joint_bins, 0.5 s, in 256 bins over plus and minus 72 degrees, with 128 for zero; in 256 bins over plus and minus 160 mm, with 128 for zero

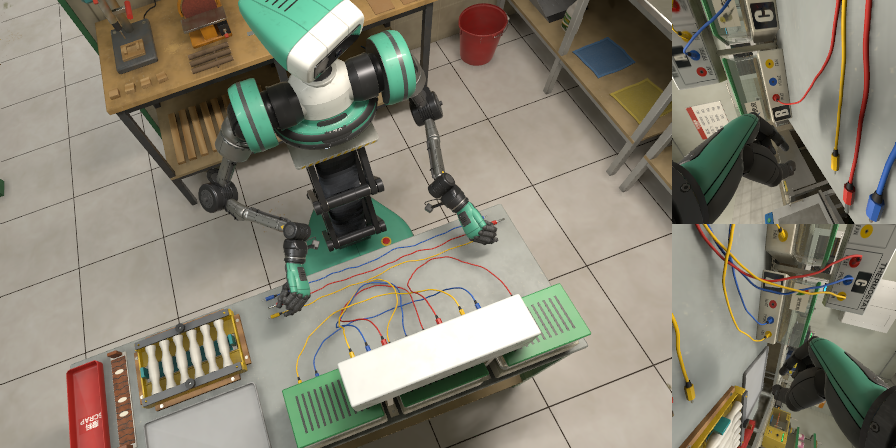R joints 7 40 -25 125 -22 -77 -3, 478 -311 145, 32 -80 -50, 93 37 1, 8, tips 15 31 124, 15 63 125, 7 44 74, -10 40 66, -21 39 60. L joints -10 24 -8 119 -28 -57 -12, 466 349 75, 33 78 -53, -93 37 -3, 8, tips 15 -31 124, 16 -63 126, 6 -44 75, -10 -41 66, -21 -39 59. Torso joints 335. Base. Camera 927 -149 1370, -46 4 -88, 33 94 -12

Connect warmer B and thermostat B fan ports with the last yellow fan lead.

122 116 127 110 108 118 149 20 128 128 128 128 128 128 128 128 128 128 128 128 128 128 128 130 113 126 121 103 113 141 19 128 128 128 128 128 128 128 128 128 128 128 128 128 128 128 128 128 128 128
